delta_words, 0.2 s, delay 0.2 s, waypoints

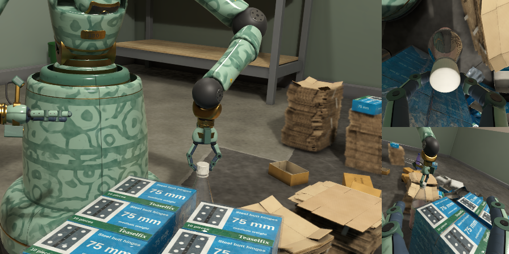R -220 232 799, 95 9 31, 33 -36 -88, 83, tips 0 -49 96, 0 49 97. L 47 384 965, 0 100 0, 99 0 13, 23, tips 0 17 96, 0 -17 96. Camera 730, 1 29 96, 100 -5 0

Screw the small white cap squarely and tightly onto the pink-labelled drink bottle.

R right 0 L left 1 down 9 away 2 cw 5 close 15t500487496i500518493
